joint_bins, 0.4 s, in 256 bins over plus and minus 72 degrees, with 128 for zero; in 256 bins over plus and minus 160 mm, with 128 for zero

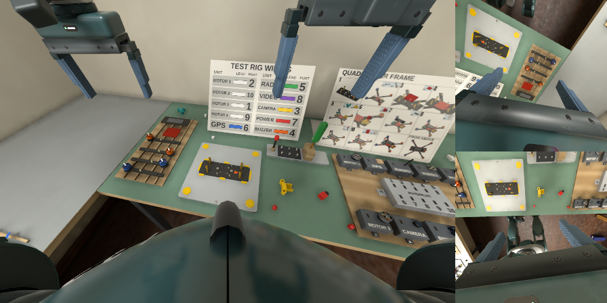R joints 144 38 -103 109 -44 98 -111, 326 -134 375, 0 0 -100, 0 -100 0, 110. L joints 137 47 -112 101 -58 98 -129, 413 229 327, 0 0 -100, -1 100 0, 110. Torso joints 371. Base. Head 0 48. Camera 108 0 477, 67 0 -74, 0 -100 0

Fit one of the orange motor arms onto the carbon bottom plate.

131 155 116 141 116 132 137 255 128 128 115 130 125 116 187 162 128 128 128 128 128 128
